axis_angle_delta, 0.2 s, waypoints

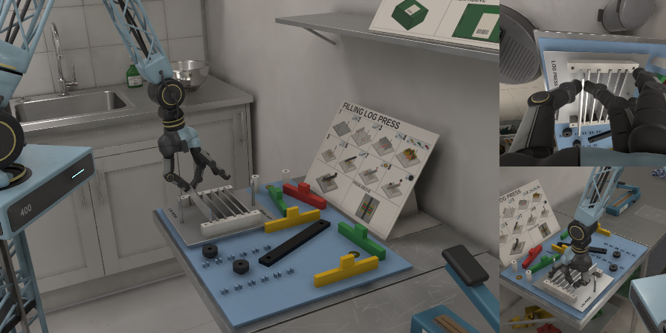R 374 377 902, 11 9 -99, 77 62 14, 0, tips 0 -12 175, 30 96 176, 0 9 177, -30 105 172. Camera 896 -881 1489, -24 90 -37, 97 24 -4

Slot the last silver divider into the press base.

position: 0.0 -0.1 -0.3; rotation: -0.81 -0.56 -0.17 0.1; thumb: 0.0 2.7 -1.6; index: 0.0 0.1 -0.1; middle: 0.0 -4.3 -2.9; ring: 0.0 0.3 -0.2
